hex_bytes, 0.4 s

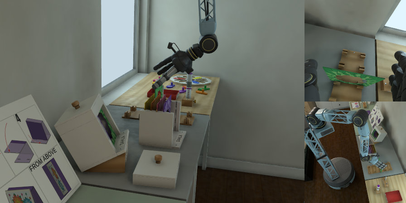R 42 340 1587, -75 64 18, 13 -13 98, 152, tips 0 -95 175, 30 92 177, 0 92 177, -30 93 177. Camera 533, 1 27 96, 100 -4 0

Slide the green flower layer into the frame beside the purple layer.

7477D98C18008008000D080089380780078280A80076980B800766812
